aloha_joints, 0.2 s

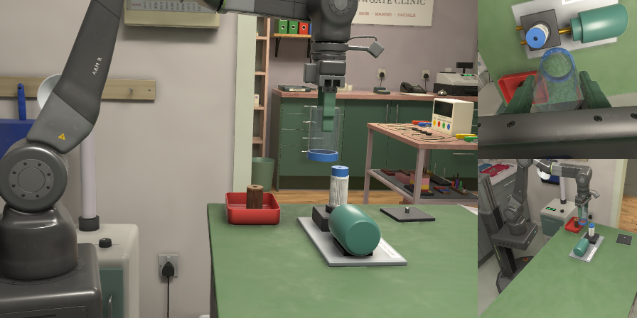R joints 0 31 63 0 86 -164, 596 -70 226, -1 0 -100, -29 -96 1, 58. Torso joints 412. Camera 136 -1023 352, 28 94 -19, 96 -28 3
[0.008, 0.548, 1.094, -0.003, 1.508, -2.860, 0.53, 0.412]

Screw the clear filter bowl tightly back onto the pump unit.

[-0.022, 0.636, 0.962, -0.004, 1.544, -2.909, 0.46, 0.412]
